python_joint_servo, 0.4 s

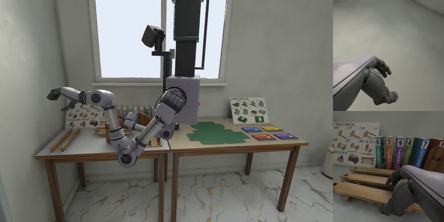R joints 9 -9 94 -46 -67 94, 561 -306 841, 56 5 -83, 17 -98 6, 52, tips 15 13 124, 24 80 125, 5 81 125, -11 40 66, -27 38 60. L joints 31 12 132 5 -74 -1, 578 315 1222, 78 12 -61, -62 12 -77, 49, tips 15 -15 124, 23 -79 126, 5 -79 125, -14 -80 122, -35 -80 110. Torso joints 419. Base. Camera -73 1045 1438, 16 -95 -28, -98 -17 2
right.servo_j([0.160, -0.163, 1.643, -0.801, -1.163, 1.633])
right.gripper.move(0.052)
right.move_thumb(0.015, 0.013, 0.124)
right.move_index(0.024, 0.080, 0.125)
right.move_middle(0.005, 0.081, 0.125)
right.move_ring(-0.011, 0.040, 0.066)
right.move_little(-0.027, 0.038, 0.060)
left.servo_j([0.548, 0.211, 2.302, 0.093, -1.298, -0.011])
left.gripper.move(0.049)
left.move_thumb(0.015, -0.015, 0.124)
left.move_index(0.023, -0.079, 0.126)
left.move_middle(0.005, -0.079, 0.125)
left.move_ring(-0.014, -0.080, 0.122)
left.move_little(-0.035, -0.080, 0.110)
torso.move(0.419)
base.move(0.000, 0.000, 0.000)

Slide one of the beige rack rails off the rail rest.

right.servo_j([0.156, -0.149, 1.632, -0.781, -1.151, 1.621])
right.move_index(0.024, 0.081, 0.125)
right.move_middle(0.005, 0.080, 0.125)
right.move_ring(-0.012, 0.040, 0.065)
right.move_little(-0.027, 0.037, 0.059)
left.servo_j([0.548, 0.210, 2.302, 0.093, -1.299, -0.011])
left.move_middle(0.005, -0.078, 0.125)
left.move_ring(-0.014, -0.079, 0.122)
left.move_little(-0.035, -0.080, 0.109)
